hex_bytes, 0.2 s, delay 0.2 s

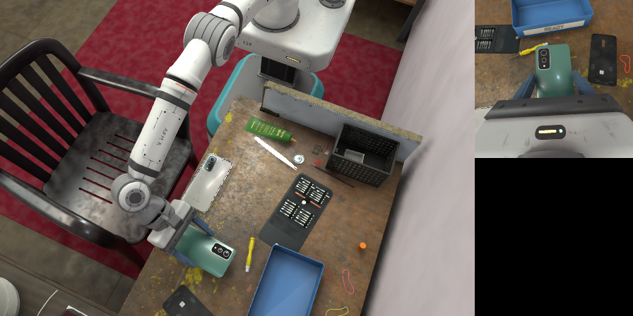R -84 927 202, 60 71 -36, -49 -2 -87, 75. Camera 984, 0 90 43, 100 -1 0

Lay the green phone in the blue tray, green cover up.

8FB7E58CE6138D199667A
